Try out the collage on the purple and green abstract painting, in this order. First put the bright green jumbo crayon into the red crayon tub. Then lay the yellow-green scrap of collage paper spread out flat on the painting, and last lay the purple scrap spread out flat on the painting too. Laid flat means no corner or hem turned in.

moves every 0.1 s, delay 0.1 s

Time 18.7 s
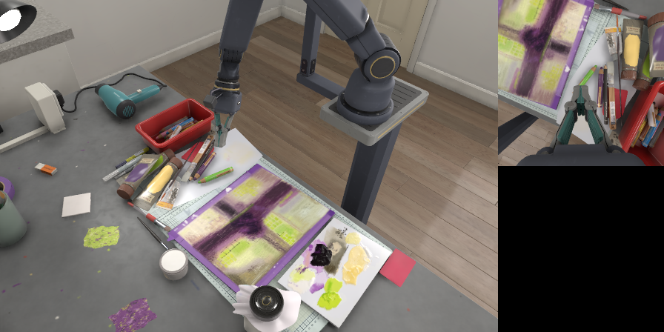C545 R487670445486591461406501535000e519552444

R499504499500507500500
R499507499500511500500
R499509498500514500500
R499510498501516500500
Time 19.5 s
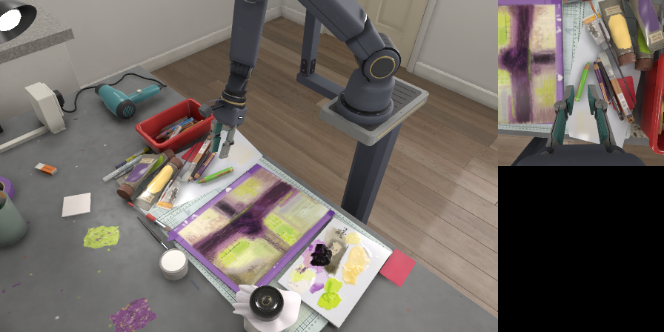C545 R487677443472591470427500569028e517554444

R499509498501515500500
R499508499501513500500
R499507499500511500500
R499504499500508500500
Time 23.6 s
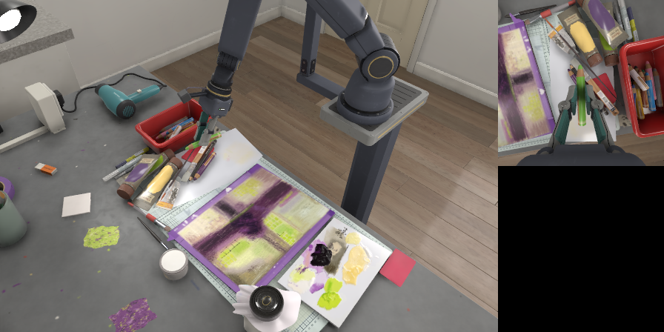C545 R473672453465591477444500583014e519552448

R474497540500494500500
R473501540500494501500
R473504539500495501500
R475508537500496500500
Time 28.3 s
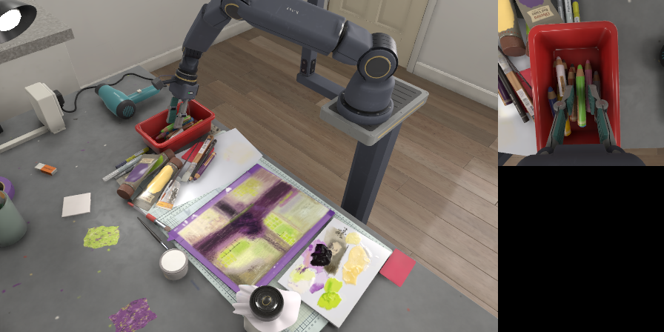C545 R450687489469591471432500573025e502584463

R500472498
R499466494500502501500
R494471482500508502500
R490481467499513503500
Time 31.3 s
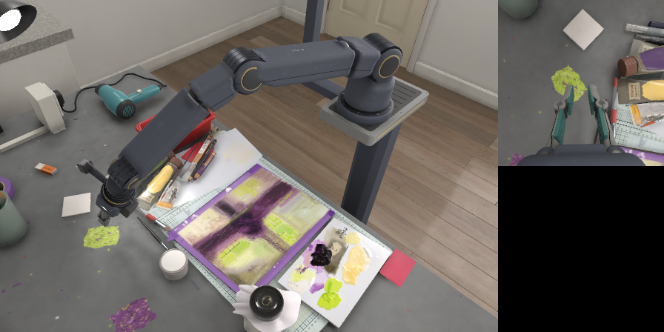C545 R423685396459588524551500586025e503598412

R498508502499500499500
R496514503
R495518503500499499500
R496519503
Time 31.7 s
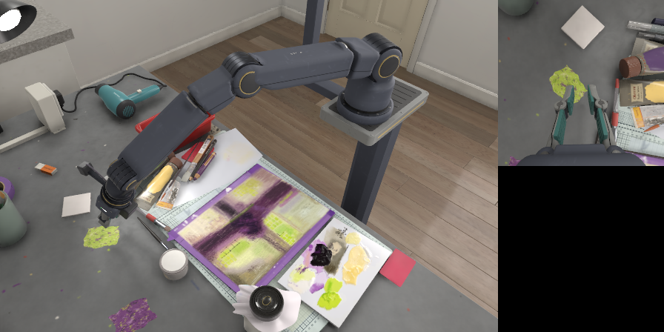C545 R422689396461589524551500586021e503601412

R497516502
R499511500499500500500
R500508500
R499506500
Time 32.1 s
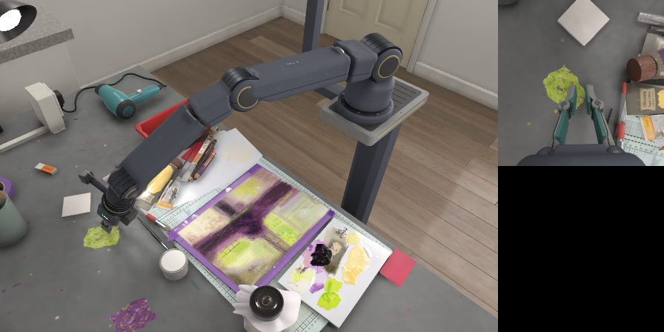C545 R421696397461589523551500586015e502609413

R500504500
hold
hold
R501503500501500500493
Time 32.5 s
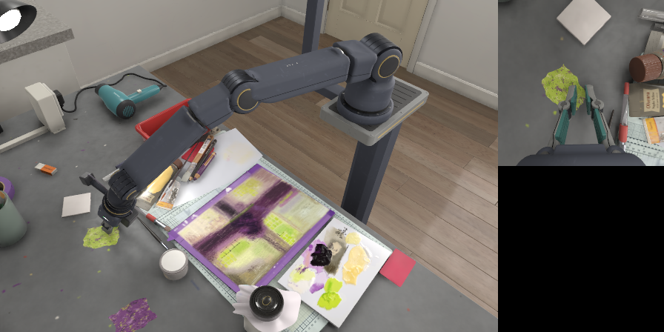C545 R421697397461589523551500586015e502610413

R501503500501500501493
R501504500500500501493
hold
R501504501501500500500
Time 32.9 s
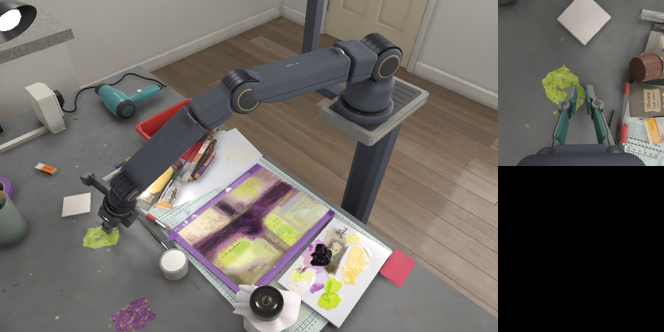C545 R421697397459588523551501586014e502610413

R501504501501500500495
R502503501501500500500
hold
R501504501501500500500
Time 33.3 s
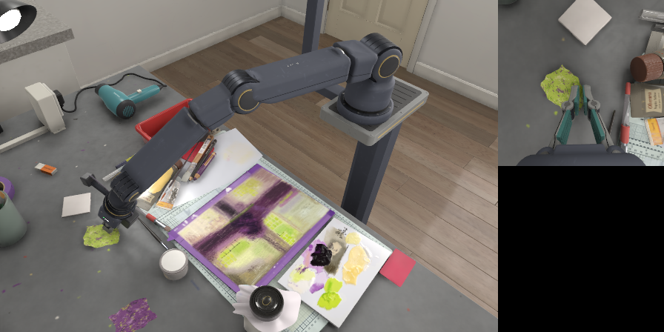C545 R421697397459588523550501586006e502610412

hold
R502504502501500500500
R502504502501500501500
hold
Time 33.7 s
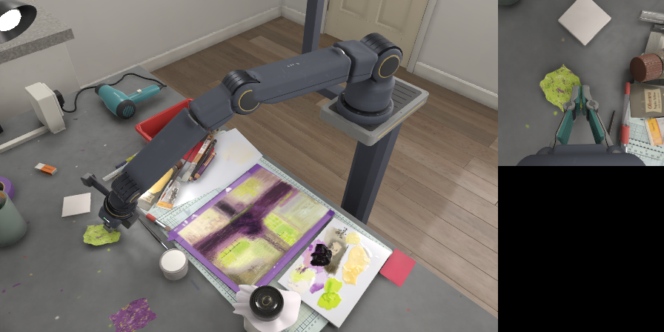C545 R421697397458587524550501586002e502609412

hold
R501497501501499499500
R502489501
R501477501500499500500
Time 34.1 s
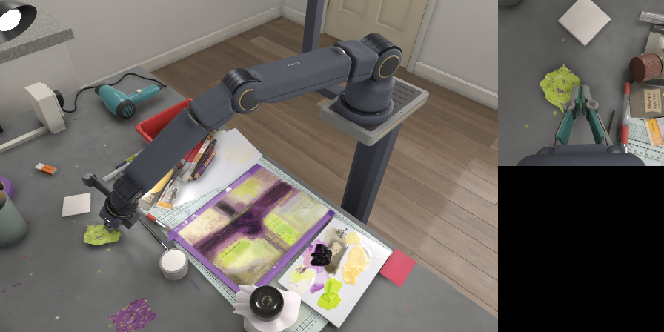C545 R421697397457587524550500587002e503608412

R503469501500497499500
R510462501500494499500
R520461501500492499500
R532472503500489498500
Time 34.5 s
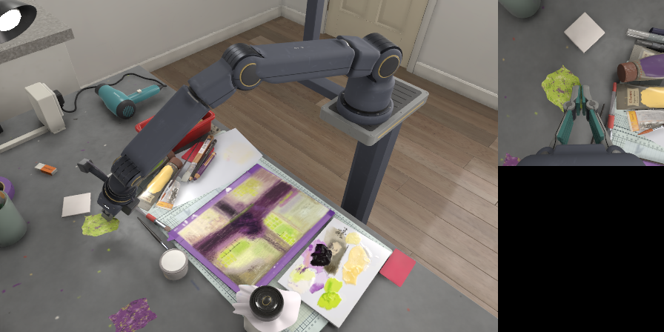C545 R423684397457587522545500589002e504593413

R542486504500485498500e520450502
R548496505500484497500e523458497
R549501506500485497500e523467495
R549503506500485497500
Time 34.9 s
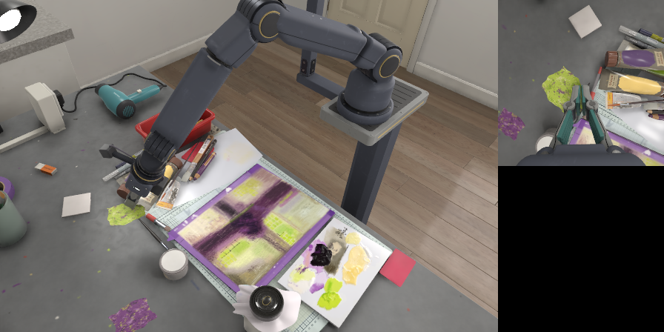C545 R440676399455589512526499597002e512571414

R550504505500484497500
R550504505500484498500
R550505505500484497500
R549509505500486497500e536506459
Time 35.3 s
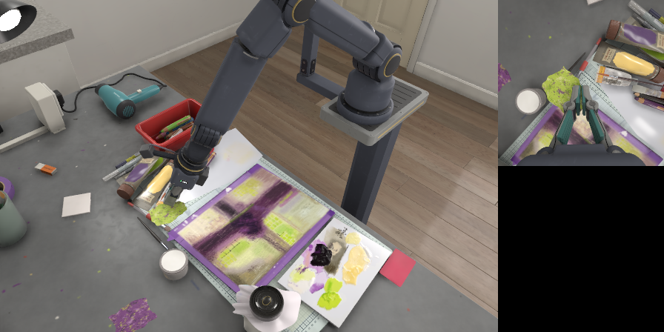C545 R462677401456590501502500600002e525561404

R546515506500488498500
R538521505500490499500
R529526504501493499500
R520526503
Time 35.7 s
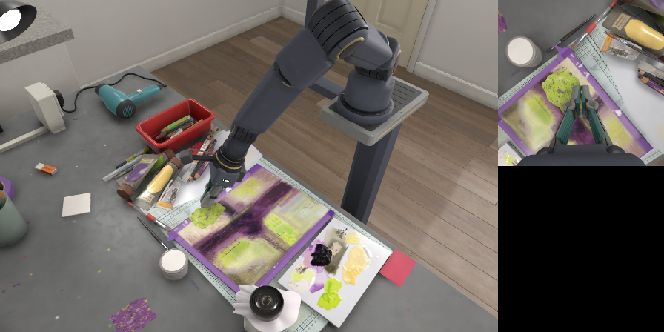C545 R482683403459591492482500598002e539568386

R514523502
R509517501
R505512500
R502508500
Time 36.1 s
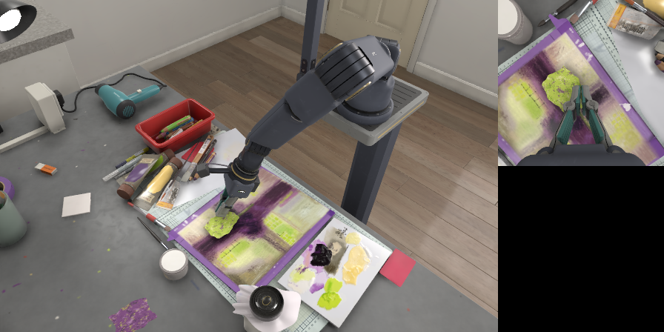C545 R489693404460591492480500598002e541580378

R501505500
R500503500
hold
hold
R500500500
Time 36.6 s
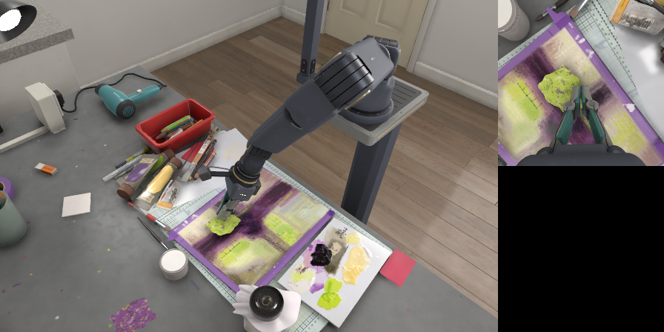C545 R490695404460591492480500598002e541581377

hold
hold
hold
R500501500500500500524
R500502500500500501500
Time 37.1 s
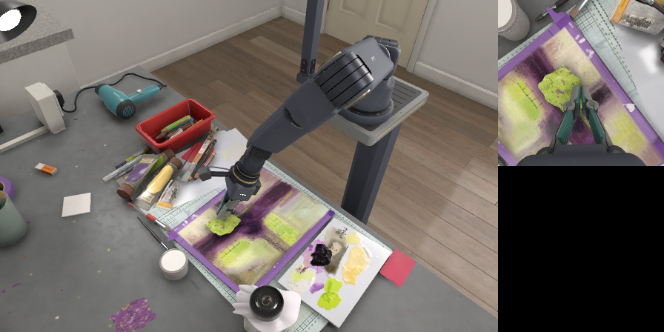C545 R490695404460591492480500598002e541581377

hold
R500502500499499501500
hold
R501502499500500501500
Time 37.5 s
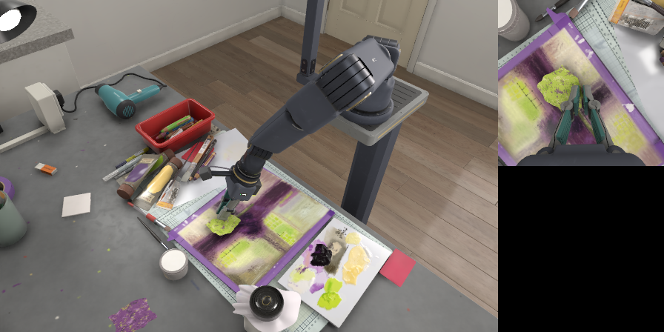C545 R490695405459591491480500598010e541582377

hold
hold
hold
R500494500
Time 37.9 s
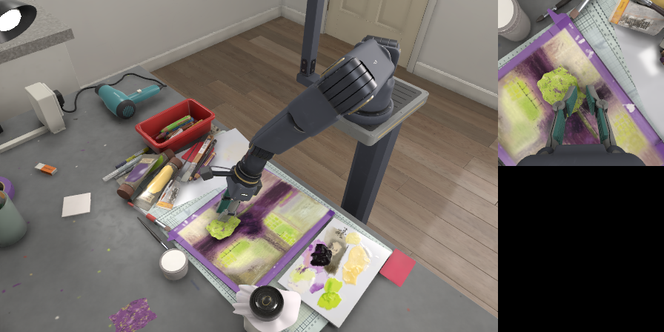C545 R490695404458590491480500598023e542583376

R500485499
R499474498
R497466496500501500500
R491463487500503500500
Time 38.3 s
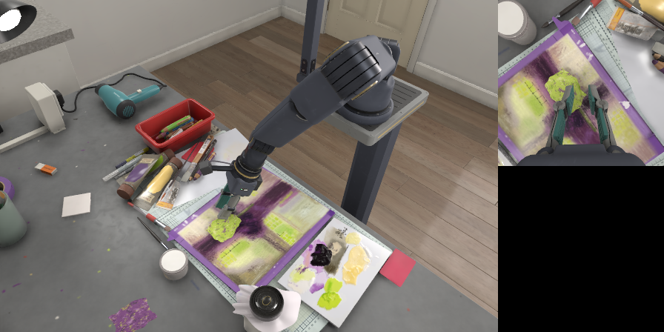C545 R490686404458590492480500598026e544570381

R484466478500506500500
R477477468500508500500
R472490461500510501500
R470496459500510501500
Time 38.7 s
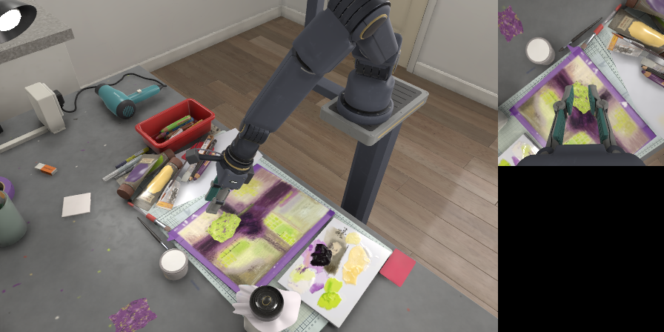C545 R481674392457590496489500599026e541557393

R471498459500510500500
R471500459500510500500
R472503459499510501500
R472507459499509501500
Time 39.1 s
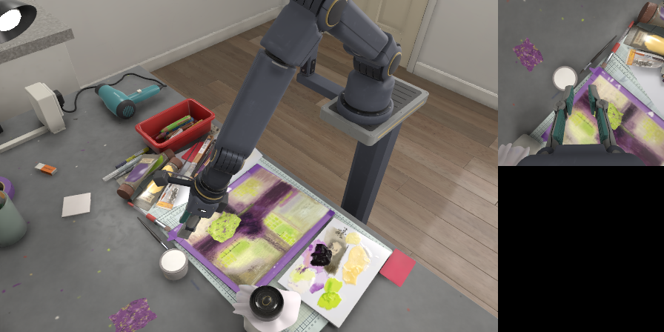C545 R470673376457590502504499600026e530561399

R473512459500508500500
R474516462500507500500e486544483
R477519466499505501500e487546486
R482519471499503501500e487544492
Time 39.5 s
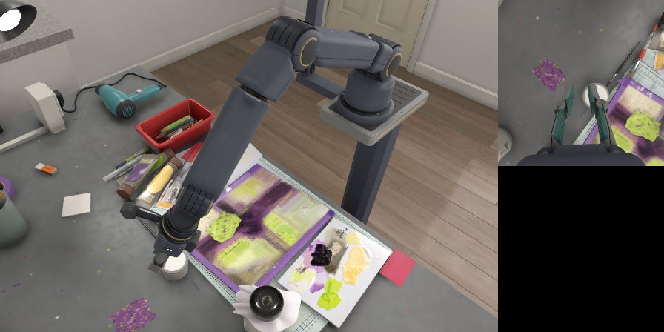C545 R457678359457590508517499598026e522578393

R485517479500502501500
R489513484500501500500
R493509489500501500500
R497505494
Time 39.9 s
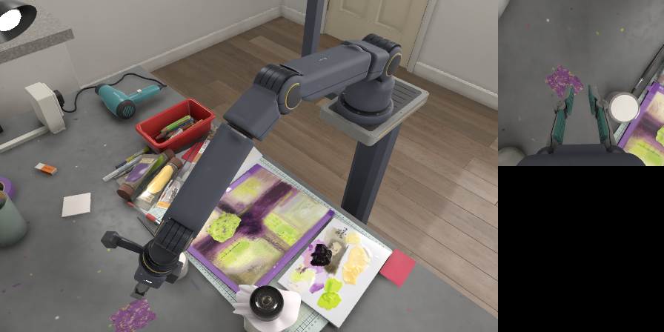C545 R450685349458590510522499598026e518595391

hold
hold
hold
R498507500500499501489
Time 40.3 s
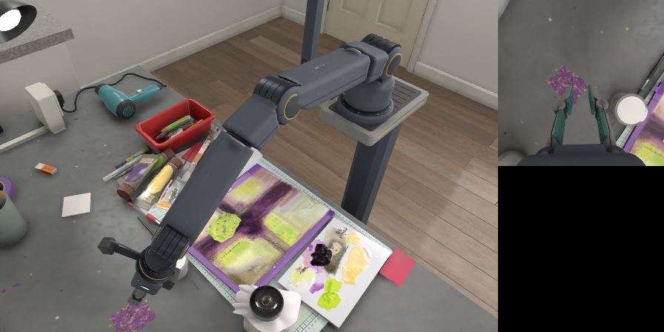C545 R449686347458590510522500597026e518599390

R495515501
R495520501499499500500
R496520500
R497515500
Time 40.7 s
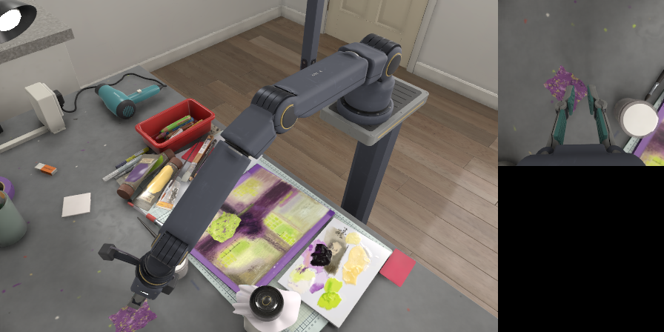C545 R448692348457590509521500598019e517604390

R498510501
R499507500
R500506500
hold
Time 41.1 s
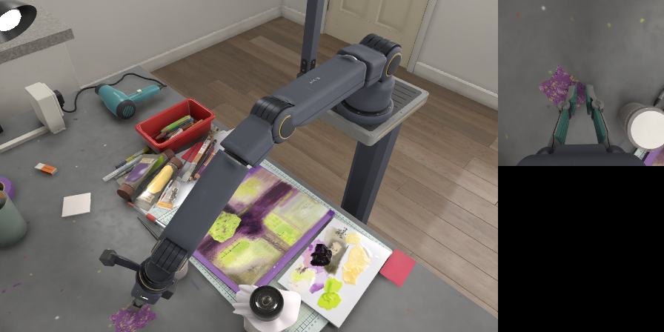C545 R447697348457590509521500598015e517610390

hold
hold
R501503500501500500493
R501503500501500501493
R501503500500500501493
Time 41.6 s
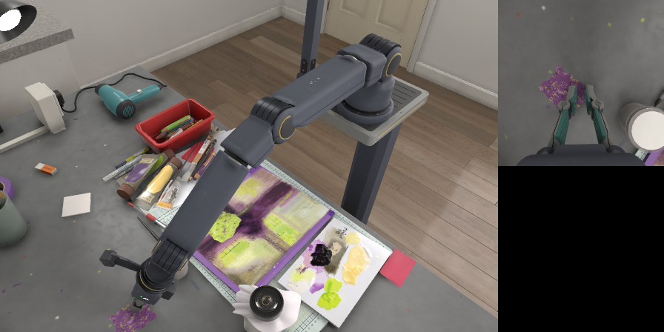C545 R447697348457590509521500598014e517610390

hold
hold
R501503501501500501494
R501503501
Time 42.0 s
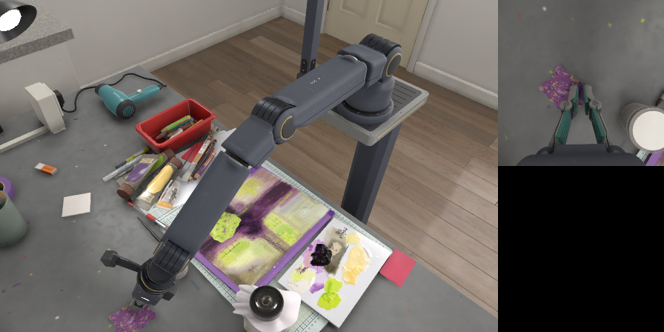C545 R447697347456589509521501598007e517610390

hold
R501503500500499500495
R501503500500499501500
R501503501501500501500
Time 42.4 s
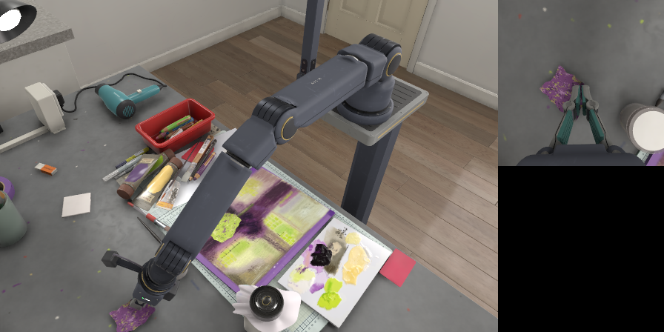C545 R447697347454589509520501598002e517609389

hold
hold
hold
R502496501
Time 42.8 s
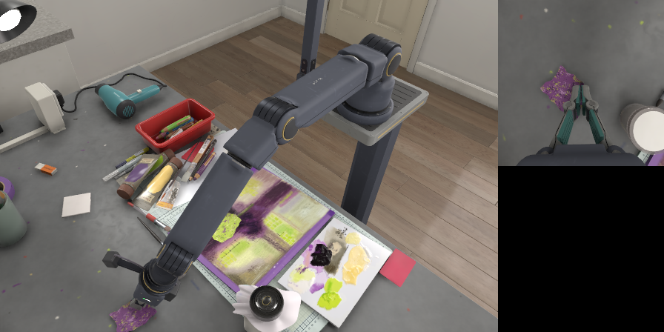C545 R447697347453588509520500598001e518609389

R502488502
R501476501
R503467502500499500500
R510461507500498499500
